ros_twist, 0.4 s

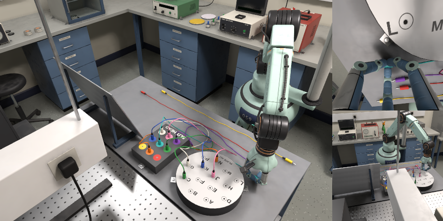R 466 237 18, -1 0 -100, -66 -75 0, 6, tips 0 -10 144, 8 1 143, -13 8 146. Base. Camera 1043 399 766, -53 -57 -63, -70 71 -4

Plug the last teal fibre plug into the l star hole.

twist: {linear: {x: 0.028, y: 0.020, z: 0.002}, angular: {x: 0.03, y: 0.01, z: -0.49}}
gripper: {position: 0.000}
thumb: {thumb_x: 0.000, thumb_y: 0.000, thumb_z: 0.000}
index: {index_x: 0.000, index_y: 0.000, index_z: 0.000}
middle: {middle_x: 0.000, middle_y: 0.000, middle_z: 0.000}
cmd_vel: {linear: {x: 0.000, y: 0.000}, angular: {z: 0.000}}
